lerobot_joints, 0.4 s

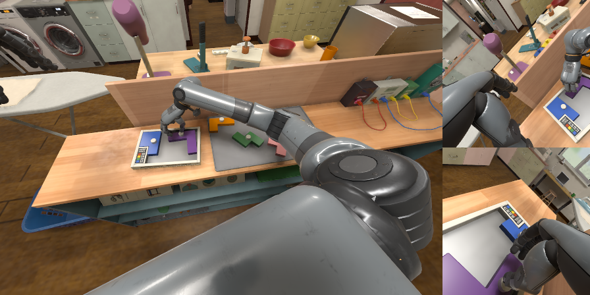R joints 48 34 -45 87 79 -67 -39, 598 -24 80, 3 1 -100, 10 99 1, 32, tips 17 22 124, 26 71 124, 6 71 125, -13 41 67. L joints 53 65 -10 115 82 -96 20, 552 221 424, 1 0 -100, -86 51 -1, 96, tips 17 13 122, 29 -106 123, 6 -107 125, -18 -107 121. Torso joints 678. Camera 114 -31 601, 50 -23 -83, -42 -91 0
{"right_j1.pos": 48.0, "right_j2.pos": 33.9, "right_j3.pos": -44.9, "right_j4.pos": 87.4, "right_j5.pos": 78.9, "right_j6.pos": -67.4, "right_j7.pos": -39.2, "right_grip.pos": 33, "right_thumb_x.pos": 16.9, "right_thumb_y.pos": 22.2, "right_thumb_z.pos": 123.6, "right_index_x.pos": 25.7, "right_index_y.pos": 70.7, "right_index_z.pos": 124.4, "right_middle_x.pos": 5.6, "right_middle_y.pos": 70.7, "right_middle_z.pos": 124.5, "right_ring_x.pos": -13.1, "right_ring_y.pos": 40.6, "right_ring_z.pos": 66.8, "left_j1.pos": 53.1, "left_j2.pos": 64.7, "left_j3.pos": -10.5, "left_j4.pos": 114.9, "left_j5.pos": 82.3, "left_j6.pos": -96.2, "left_j7.pos": 20.2, "left_grip.pos": 100, "left_thumb_x.pos": 16.9, "left_thumb_y.pos": 12.6, "left_thumb_z.pos": 122.0, "left_index_x.pos": 29.1, "left_index_y.pos": -106.0, "left_index_z.pos": 123.5, "left_middle_x.pos": 5.6, "left_middle_y.pos": -106.9, "left_middle_z.pos": 124.6, "left_ring_x.pos": -18.0, "left_ring_y.pos": -107.0, "left_ring_z.pos": 121.0, "t1.pos": 678.4}

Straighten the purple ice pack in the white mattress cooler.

{"right_j1.pos": 48.5, "right_j2.pos": 33.6, "right_j3.pos": -44.7, "right_j4.pos": 83.1, "right_j5.pos": 78.7, "right_j6.pos": -67.3, "right_j7.pos": -38.1, "right_grip.pos": 33, "right_thumb_x.pos": 16.6, "right_thumb_y.pos": 21.6, "right_thumb_z.pos": 123.5, "right_index_x.pos": 26.2, "right_index_y.pos": 71.3, "right_index_z.pos": 124.5, "right_middle_x.pos": 5.6, "right_middle_y.pos": 70.8, "right_middle_z.pos": 124.5, "right_ring_x.pos": -13.2, "right_ring_y.pos": 40.6, "right_ring_z.pos": 66.9, "left_j1.pos": 53.1, "left_j2.pos": 64.7, "left_j3.pos": -10.5, "left_j4.pos": 114.9, "left_j5.pos": 82.3, "left_j6.pos": -96.2, "left_j7.pos": 20.2, "left_grip.pos": 100, "left_thumb_x.pos": 16.8, "left_thumb_y.pos": 12.6, "left_thumb_z.pos": 122.0, "left_index_x.pos": 29.1, "left_index_y.pos": -106.0, "left_index_z.pos": 123.5, "left_middle_x.pos": 5.6, "left_middle_y.pos": -106.9, "left_middle_z.pos": 124.6, "left_ring_x.pos": -18.0, "left_ring_y.pos": -107.0, "left_ring_z.pos": 121.0, "t1.pos": 678.4}
